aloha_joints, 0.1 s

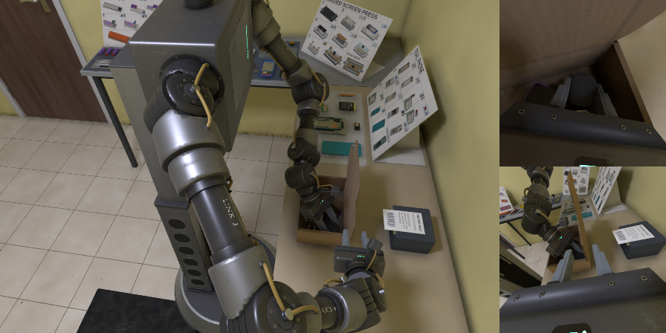R joints 51 55 -93 89 -17 41 -143, 448 -193 186, 1 94 -34, 100 -1 0, 36. L joints 39 6 -106 86 3 -62 -101, 406 -66 22, 53 -31 -79, -50 -86 0, 43. Torso joints 933. Base. Camera 296 -702 981, -15 67 -73, 99 16 -5
[0.687, 0.108, -1.852, 1.501, 0.055, -1.079, -1.771, 0.39, 0.895, 0.960, -1.616, 1.559, -0.294, 0.722, -2.501, 0.33, 0.933, 0.000, 0.000, 0.000]

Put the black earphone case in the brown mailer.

[0.686, 0.107, -1.853, 1.498, 0.056, -1.076, -1.770, 0.50, 0.895, 0.959, -1.616, 1.558, -0.294, 0.723, -2.501, 0.33, 0.933, 0.000, 0.000, 0.000]
